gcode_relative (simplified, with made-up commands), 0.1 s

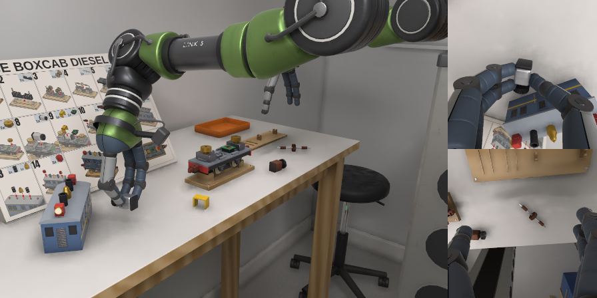R 368 -230 132, 0 0 -100, 0 -100 0, 126, tips 0 -75 145, 12 74 147, -12 74 147. L 355 306 57, 1 -3 -100, -32 95 -3, 13, tips 0 15 144, 12 -15 147, -12 -15 146. Base. Camera -166 697 351, 58 -75 -31, -79 -62 2

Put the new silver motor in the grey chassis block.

T2 G91 G1 X0.0 Y0.0 Z0.0 A0.0 B0.0 C0.0 S0.1
